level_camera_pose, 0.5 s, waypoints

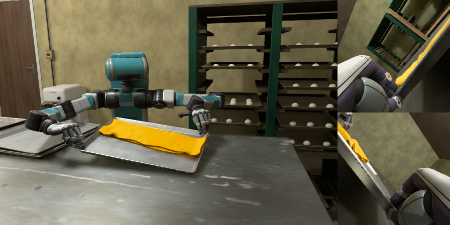R -345 362 1027, 53 78 -33, 76 -61 -22, 0, tips 15 44 119, 21 56 121, 6 55 122, -8 29 64, -17 31 56. L 140 360 1194, 19 76 -62, 9 61 78, 0, tips 16 -42 120, 23 -53 120, 4 -55 122, -8 -29 63, -17 -31 56. Camera 424, 0 22 98, 100 2 0
R414590507553578467576439478000t500500500i500500500m500500500r500500500l500500500 L535590549519576438509561578000t500500500i500500500m500500500r500500500l500500500

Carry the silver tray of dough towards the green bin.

R414589507555576466574437478000t504531479i500486495m499484490l501500501 L535588549518574436509564577000t506466478i496517492m500517490r500500499l501500500
